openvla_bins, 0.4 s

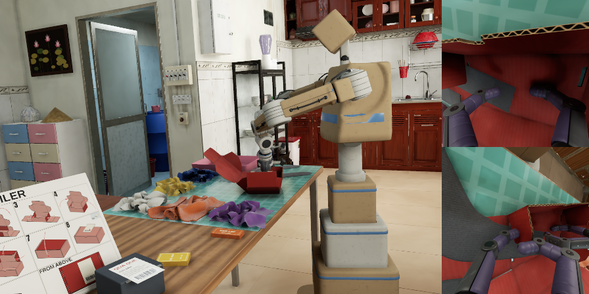R 255 123 1902, 15 92 -38, -27 -33 -90, 0, tips 0 -1 147, 0 11 108. L 212 176 1791, 11 87 49, -13 50 -86, 44, tips 0 30 131, 0 -31 131. Base. Camera 1287, -7 -98 -16

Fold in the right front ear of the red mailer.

138 139 97 166 120 120 0 128 128 128 128 128 128 128 128 128 128 128 128 94 128 128 128 128 128 128 128 128 128
